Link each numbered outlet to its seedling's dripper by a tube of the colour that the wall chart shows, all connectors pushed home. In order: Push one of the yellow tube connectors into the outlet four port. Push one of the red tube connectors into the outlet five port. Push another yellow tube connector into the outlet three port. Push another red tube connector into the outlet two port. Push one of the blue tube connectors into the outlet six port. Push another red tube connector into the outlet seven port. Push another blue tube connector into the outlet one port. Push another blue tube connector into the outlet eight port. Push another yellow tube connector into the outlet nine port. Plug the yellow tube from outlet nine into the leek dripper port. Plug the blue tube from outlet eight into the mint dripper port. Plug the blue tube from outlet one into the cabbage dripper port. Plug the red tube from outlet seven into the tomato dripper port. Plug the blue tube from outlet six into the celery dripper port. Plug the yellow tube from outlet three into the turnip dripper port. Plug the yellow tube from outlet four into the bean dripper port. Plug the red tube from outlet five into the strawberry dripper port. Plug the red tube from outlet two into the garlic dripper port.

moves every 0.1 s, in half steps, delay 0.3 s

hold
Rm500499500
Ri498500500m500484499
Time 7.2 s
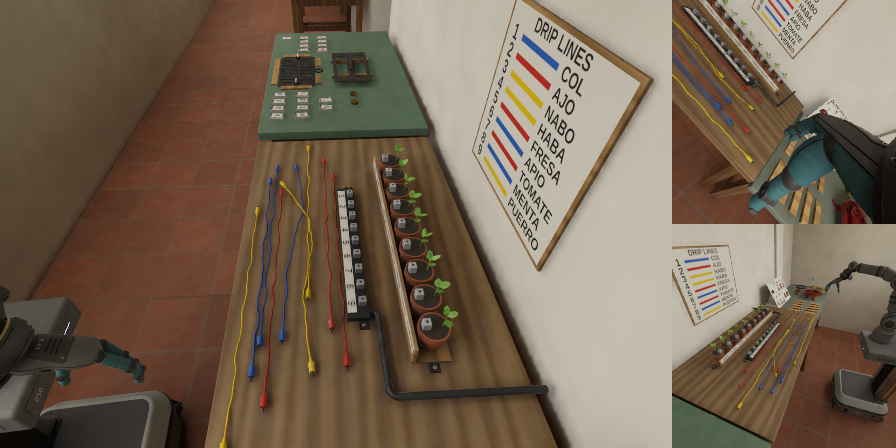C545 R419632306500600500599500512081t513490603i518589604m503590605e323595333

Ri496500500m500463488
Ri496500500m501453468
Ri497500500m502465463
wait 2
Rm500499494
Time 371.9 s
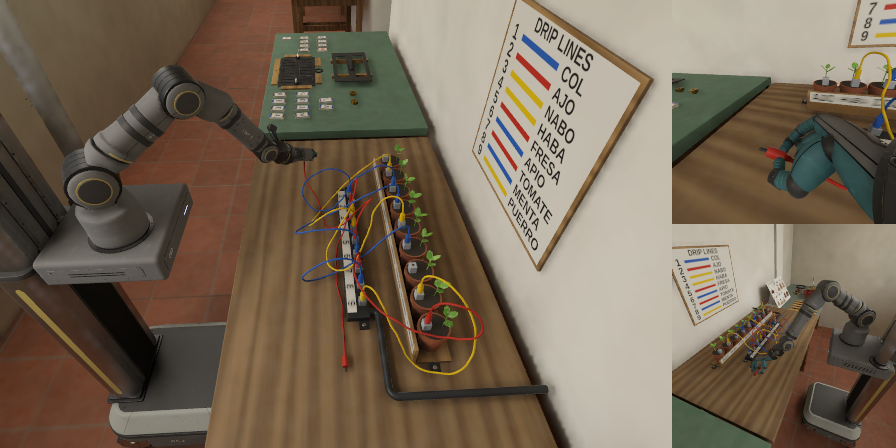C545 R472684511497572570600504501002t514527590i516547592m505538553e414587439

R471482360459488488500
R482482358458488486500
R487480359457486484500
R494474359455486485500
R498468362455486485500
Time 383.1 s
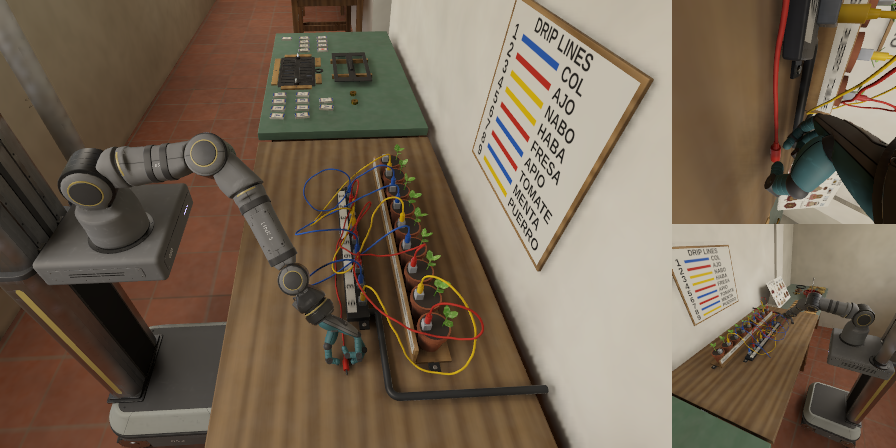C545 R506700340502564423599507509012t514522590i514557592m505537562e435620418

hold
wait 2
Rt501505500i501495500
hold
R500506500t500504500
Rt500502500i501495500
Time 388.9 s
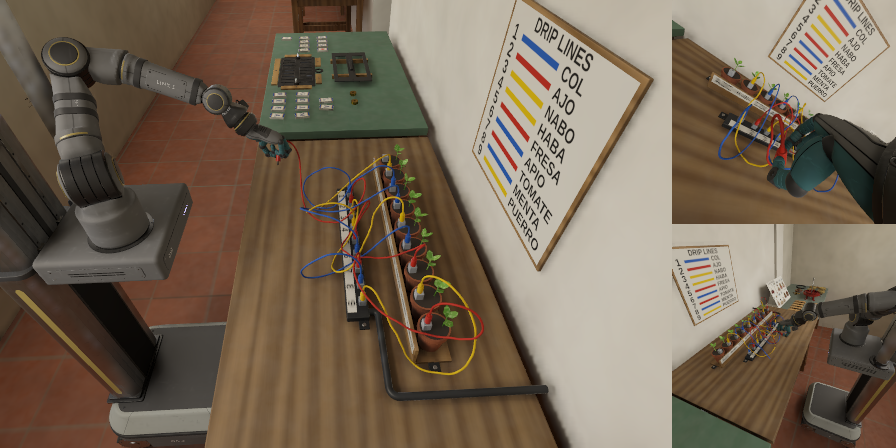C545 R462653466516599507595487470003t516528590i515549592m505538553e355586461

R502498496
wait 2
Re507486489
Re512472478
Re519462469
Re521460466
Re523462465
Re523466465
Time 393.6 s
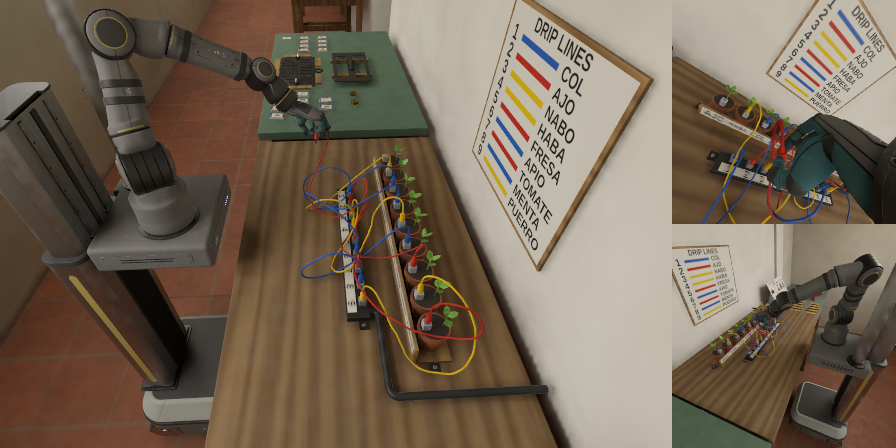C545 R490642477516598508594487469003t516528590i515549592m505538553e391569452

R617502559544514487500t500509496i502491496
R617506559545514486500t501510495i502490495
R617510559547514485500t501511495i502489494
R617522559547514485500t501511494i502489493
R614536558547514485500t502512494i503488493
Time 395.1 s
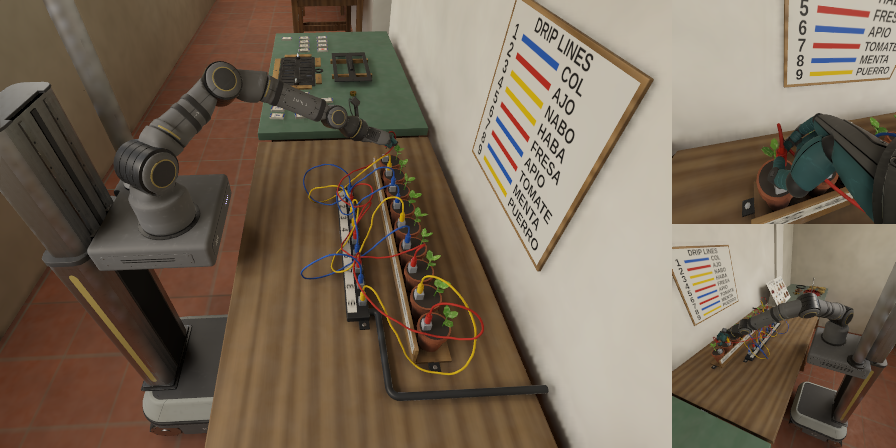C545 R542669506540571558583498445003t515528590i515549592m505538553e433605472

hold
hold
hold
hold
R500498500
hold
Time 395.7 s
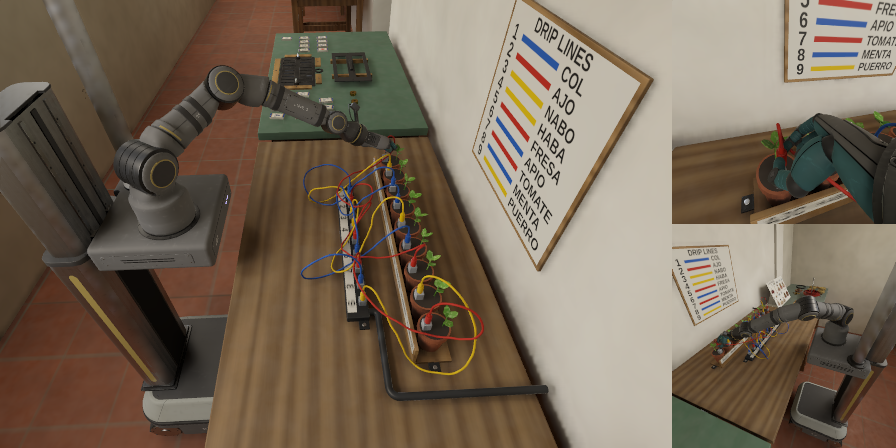C545 R542671506540571558583498445003t514528591i515549592m505538553e433606472

hold
R499498498
hold
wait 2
R500506500
R500512500
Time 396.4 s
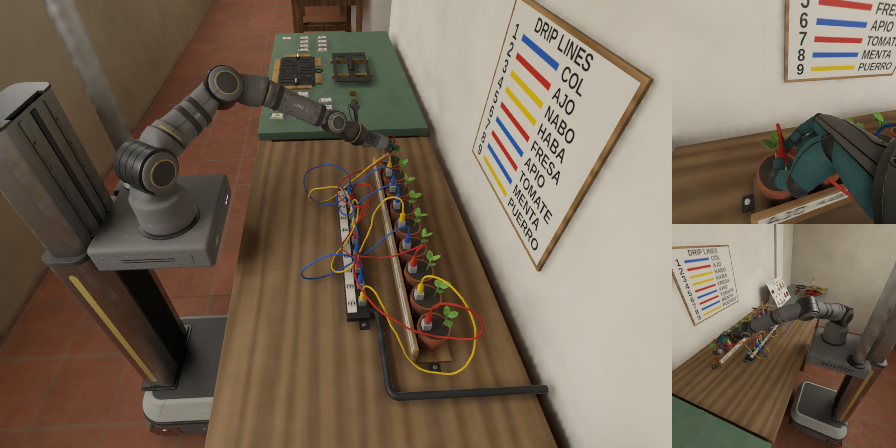C545 R542671506540571558583498445003t514528591i515549592m505538553e432606472

R500516500
R501514497
R501512497
R501510497
hold
Rt501507496i502493496
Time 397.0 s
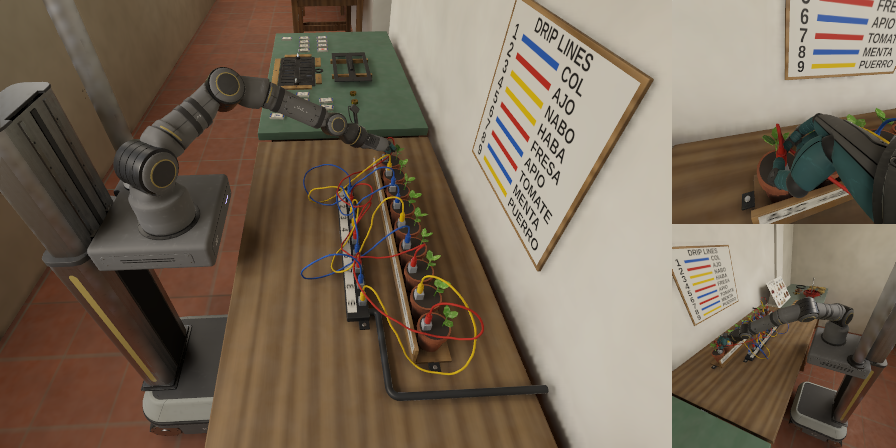C545 R542673506540571558583498445003t514528591i515549592m505538553e433607473

Rt501509496i502492496
Rt501510496i502490495
Rt501511495i501489494
Rt501512494i501488493
hold
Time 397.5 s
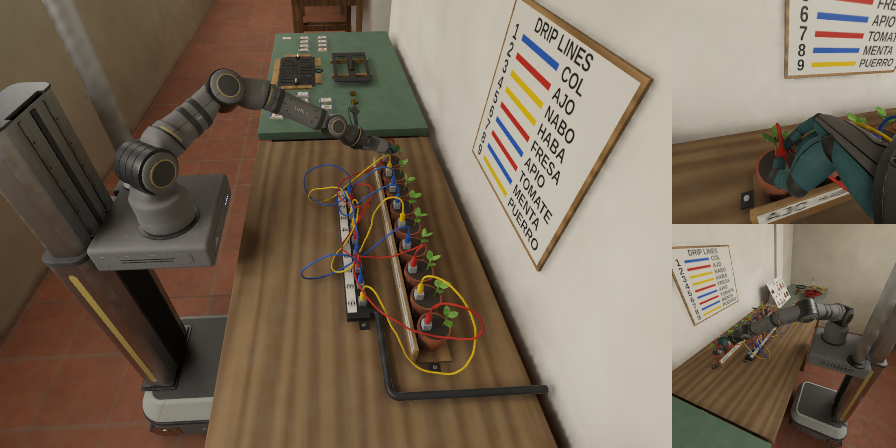C545 R542674506540571558583498445003t515528590i516549592m505538553e433608473

hold
hold
R499498498
R499494498499500498500
R499488498
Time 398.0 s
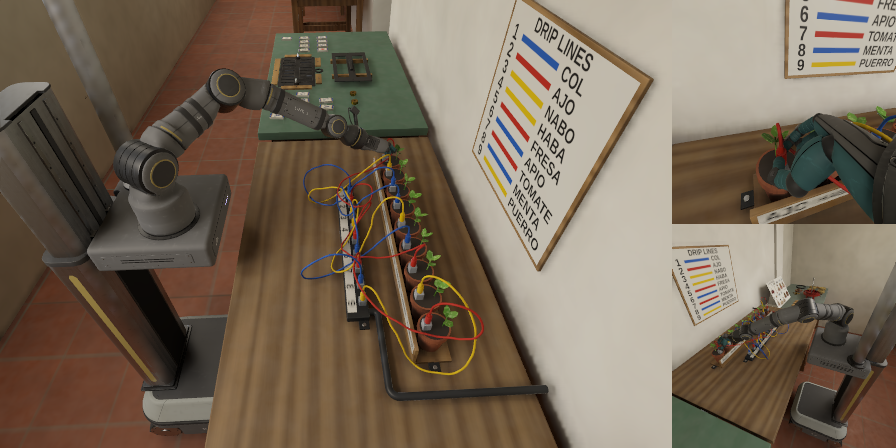C545 R542674506540571558583498445003t515528591i516549592m505538553e433608473

R500486500t501509496i501491495
Rt501506498i501494497
R501492497
R501496497
hold
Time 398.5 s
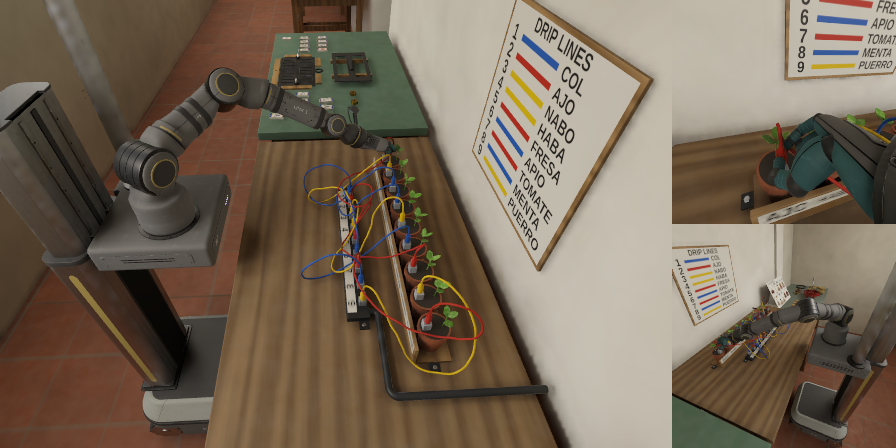C545 R542672506541571557583497445003t515528591i515549592m505538553e432607473

hold
R501502497
R501504494501500502500
R501508494
R501510494
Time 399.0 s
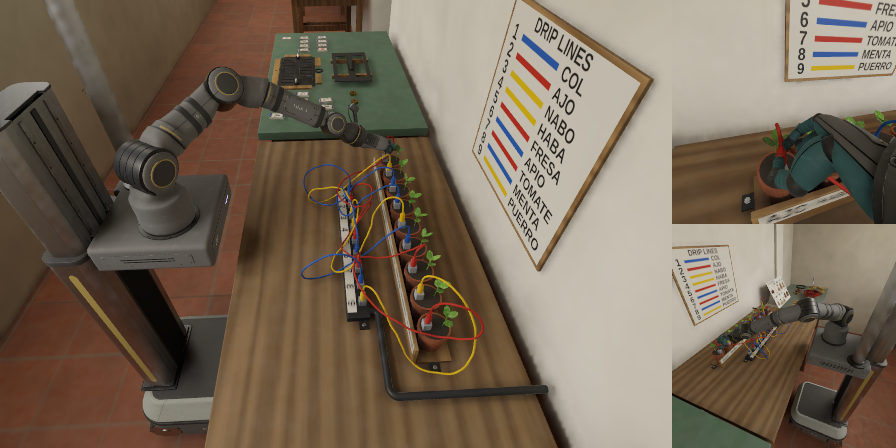C545 R542672506541571557583497445003t515528591i516549592m505538553e432607473

R501510497
R499510498
Rt500507497i500493497
Rt500508496i501492496
Rt500509496i501491495
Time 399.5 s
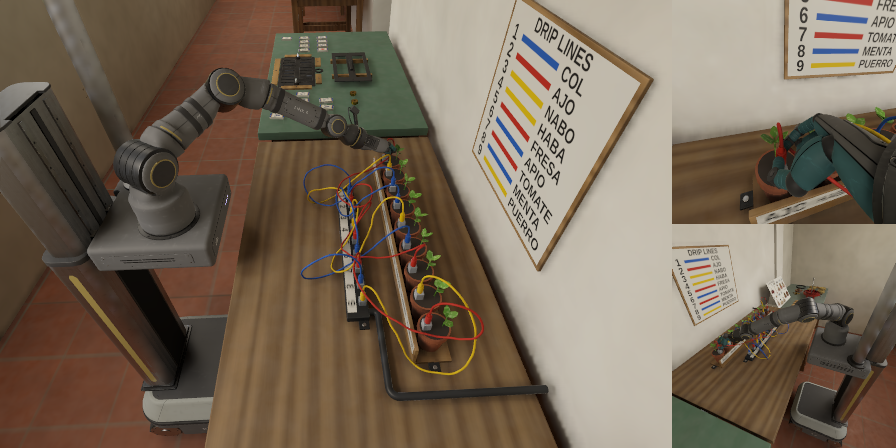C545 R542674506540571558583498445003t515528591i516549592m505538553e433608473

Rt500510495i502490494
Rt500512494i502489493
Ri503488493
R502504499t502518490i504483489
R502508499499500498500t502520488i504481487
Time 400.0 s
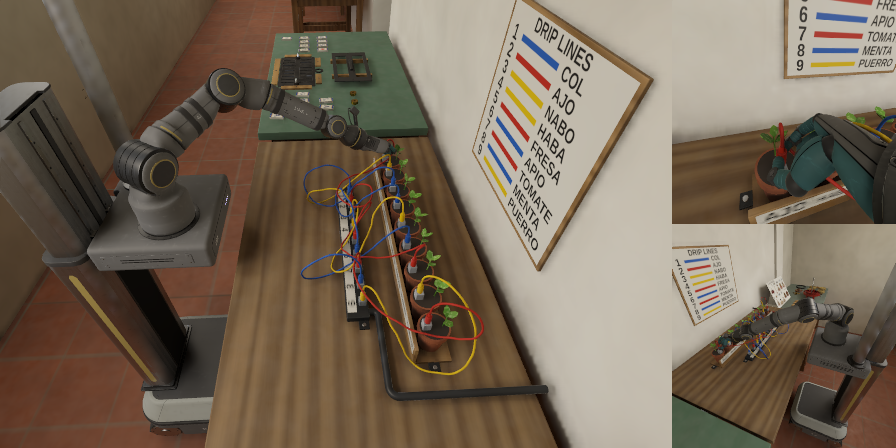C545 R542674506540571558583498445003t515528591i515549592m505538553e433608473

R501510502496500498500
R501512502496500500500
R501512502493498500500t501520487
R501514502493496497500
R500516500494492494500
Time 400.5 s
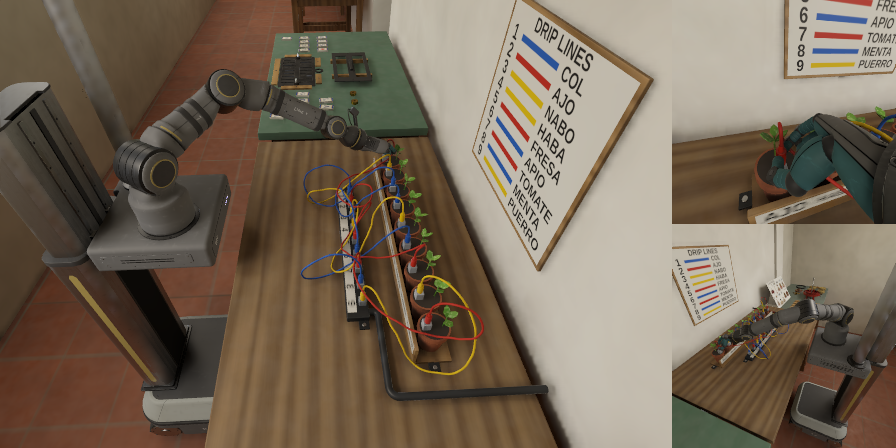C545 R542675506541572556583496445003t516528591i516549592m505538553e432609474

R499516498502492492500
R500518496507490496500
R501520494510492501500
R502518496508490509500
R503518498501490513500
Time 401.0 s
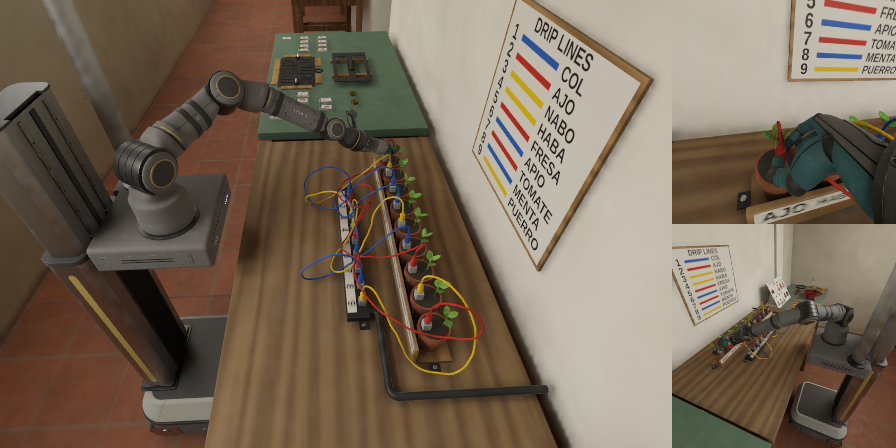C545 R542675506541570558585492449002t517529590i516549592m505538553e433609473

R504514502496490512500
R501512502488490507500
R501512502488492500500
R499514503491490494500
R498516501497490492500
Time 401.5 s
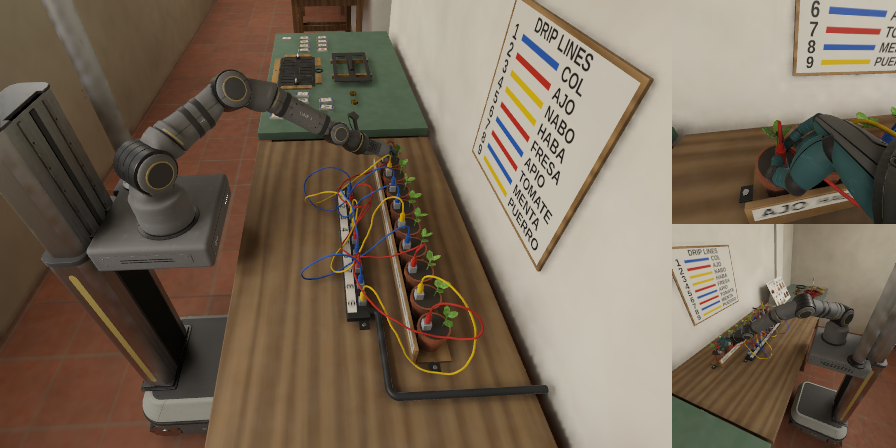C545 R542676506534572561589497454002t518528591i516549592m505538553e438605467

R500516500504490495500
R500516500507490500500
R500516500505492504500
R500516500501492506500
hold
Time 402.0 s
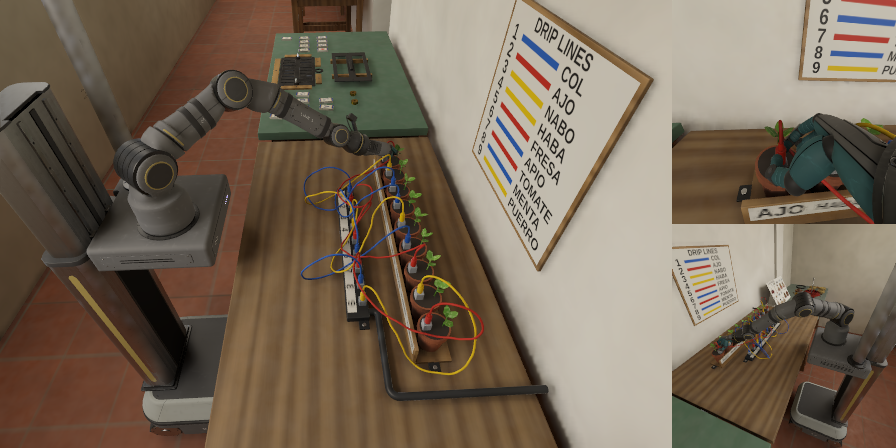C545 R542677506533571562591492460002t519528591i516549591m505538553e440605465

hold
hold
hold
R498508501t499518489i503484490
R498502501t497509495i501493495m500499504
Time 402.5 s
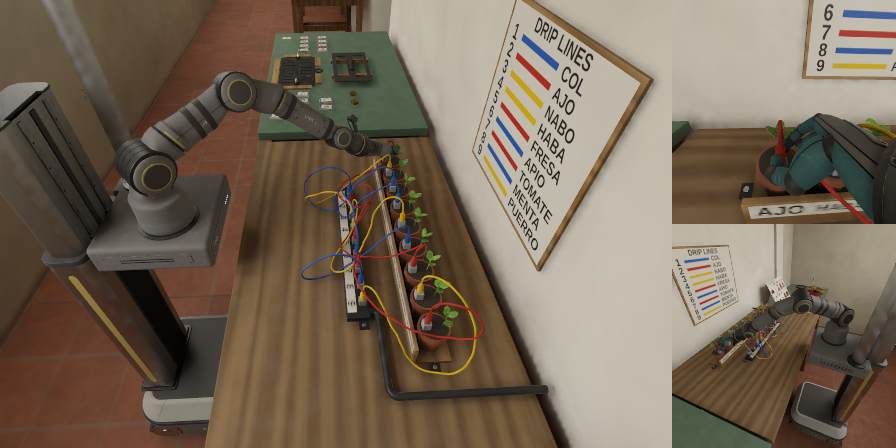C545 R542677506530571564593494463002t519528591i516549591m505538553e442603462

R498500501t496498499i499504499m500500506
R499498498t496493501i499508501m500499508
R494486487t496492501i499508501m500498504
R487466472t498494500i499507501m500499503
R480438461t499498499i499505500m500500502
R474414459i500501500
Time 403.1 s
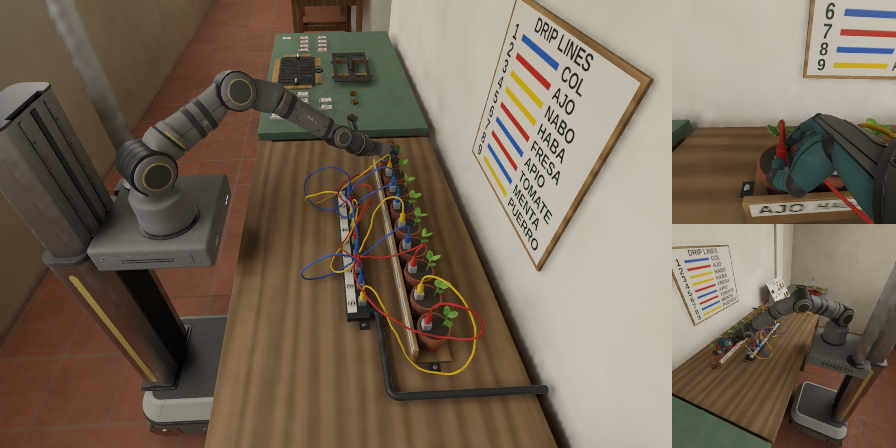C545 R542676506529572563593495464010t515523591i515555591m505536560e442602462

R471392469497498499500t500501500i500498500
R468382480492496498500
R466388488482492495500
R463402490471486492500
R458422486463482490500
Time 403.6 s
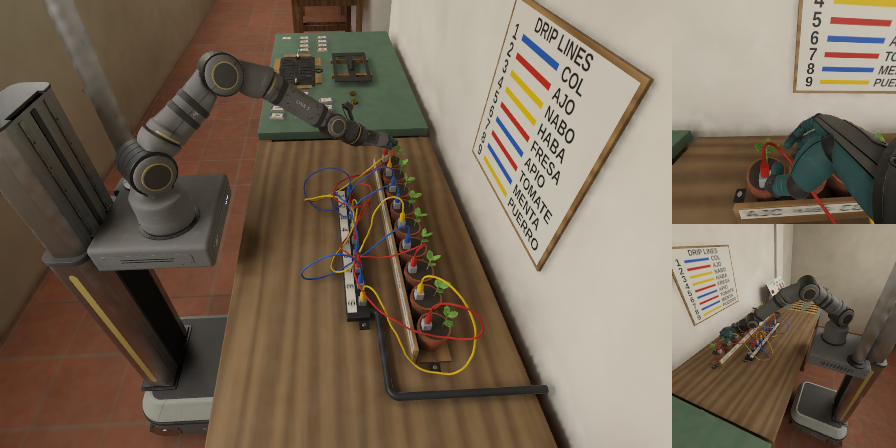C545 R537659499529572563593494464012t514522590i514557592m505536562e436586455

R453440478460480489500
R451458467459480488500
R450474458459480488500
R454486453458480489500
R456492449458480489500
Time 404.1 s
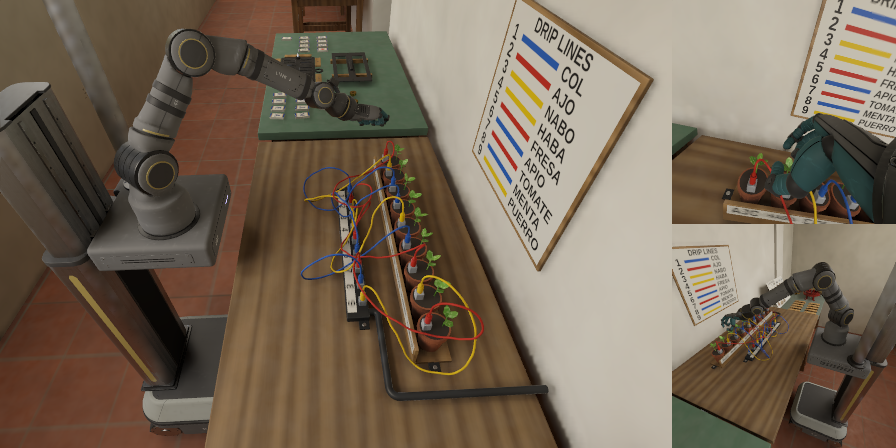C545 R528643495528584547596480479012t514522590i514557592m505536562e423576452

R458496448458480489500
R461498449459480488500
R461500449459480488500
R462502451459480488500
R461504449458480489500
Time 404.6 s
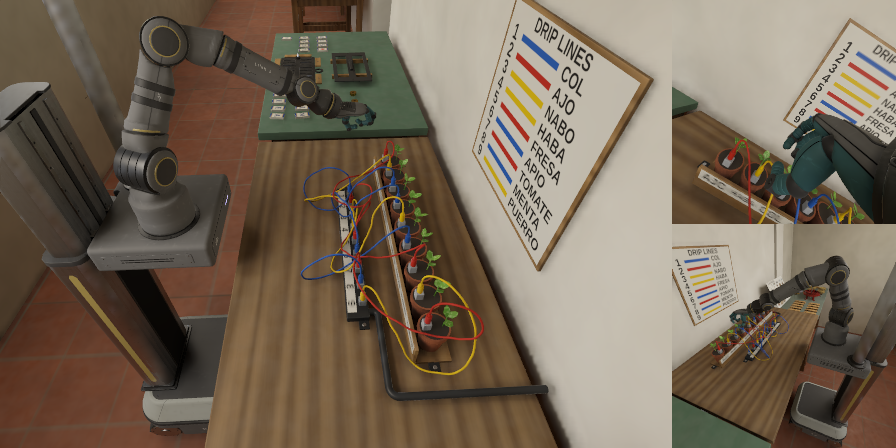C545 R518641484531592524595468501012t514522590i514557592m505536562e412571451

R463504448458480489500
R463506448458480489500
R463506448458480489500e450506522
R462508446459480488500e449512527
R462508443459480488500e449516527
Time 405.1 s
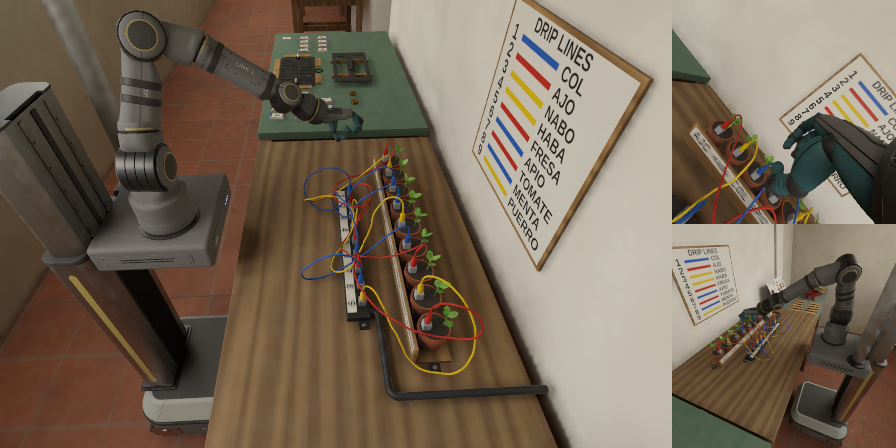C545 R510642473538593501589463526012t514522590i514557592m505536562e403569452

R461510442459480488500e450518529
R462512439457480487500e452524533
R461518437457480487500e456532542
R464522435459480488500e464540548
R471528438465482489500
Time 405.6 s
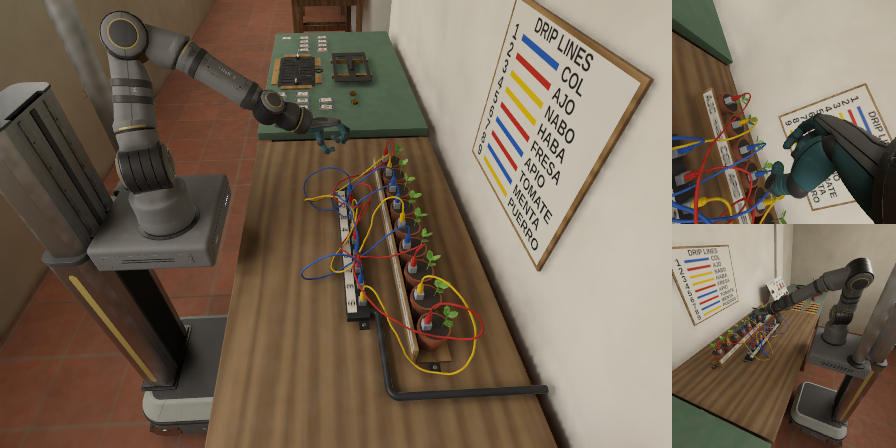C545 R502644461548586480580467549012t514522590i514557592m505536562e392573458

R479528447471486492500
R488522462
hold
R499504491497500499500
R501502497
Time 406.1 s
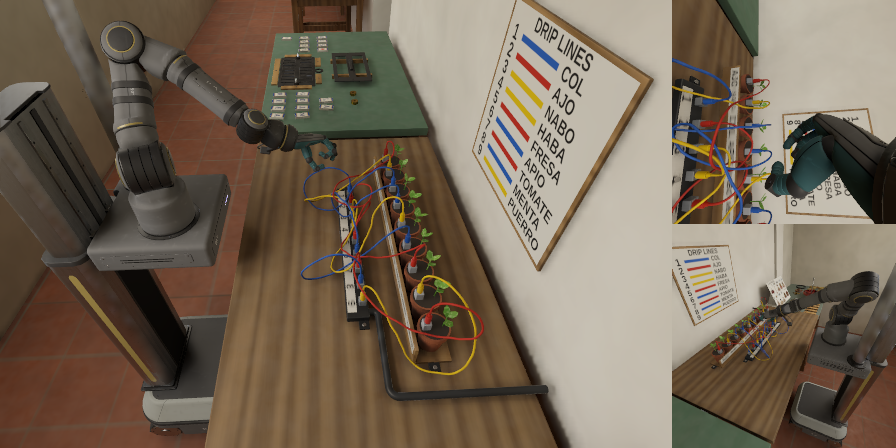C545 R497648449557575467571475566012t514522590i514557592m505536562e388581467

hold
R502500499
hold
hold
hold
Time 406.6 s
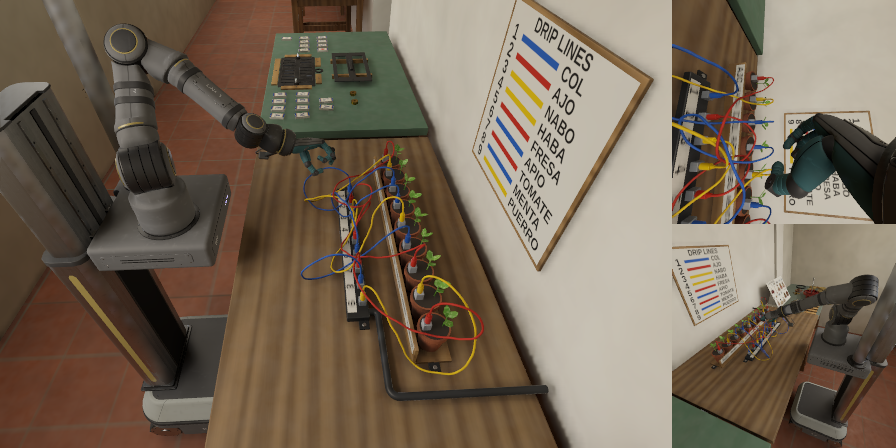C545 R496649448557574466571476566012t514522590i514557592m505536562e387582468

hold
hold
hold
hold
hold
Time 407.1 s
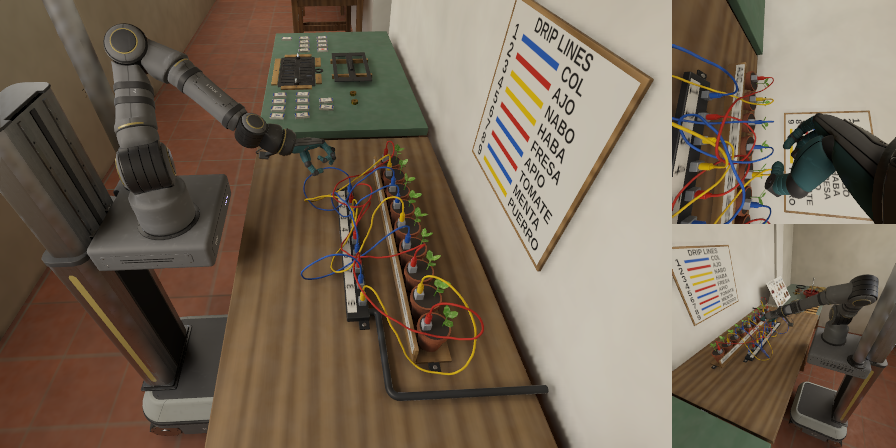C545 R496649448557575466571476566012t514522590i514557592m505536562e388582468

hold
hold
hold
hold
hold
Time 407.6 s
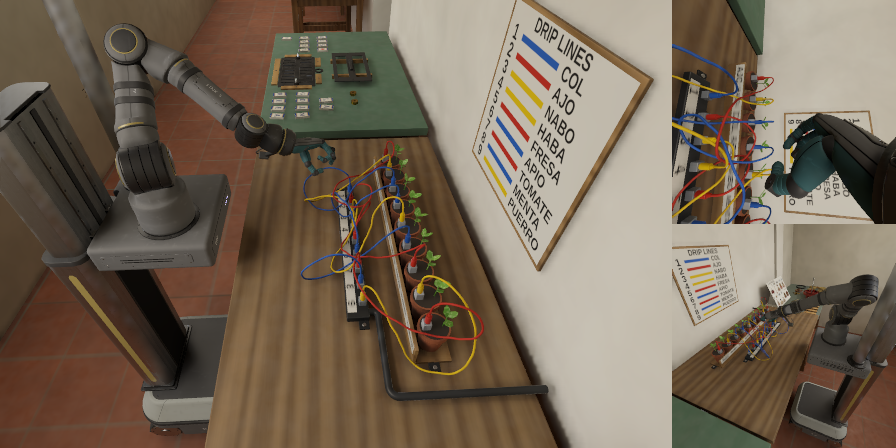C545 R496649448557575466571476566012t514522590i514557592m505536562e388582468

done
